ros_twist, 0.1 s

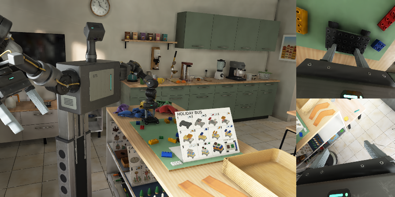R 456 -671 490, 49 27 -83, 40 -91 -6, 110. L 150 597 62, 0 0 -100, -65 -76 0, 57. Base. Camera 975 -1012 702, -45 85 -26, 88 48 5

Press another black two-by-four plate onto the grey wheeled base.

right_twist: {linear: {x: 0.000, y: 0.000, z: 0.000}, angular: {x: 0.00, y: 0.00, z: 0.00}}
right_gripper: {position: 0.110}
left_twist: {linear: {x: 0.000, y: 0.000, z: 0.000}, angular: {x: 0.00, y: 0.00, z: 0.00}}
left_gripper: {position: 0.047}
cmd_vel: {linear: {x: 0.000, y: 0.000}, angular: {z: 0.00}}
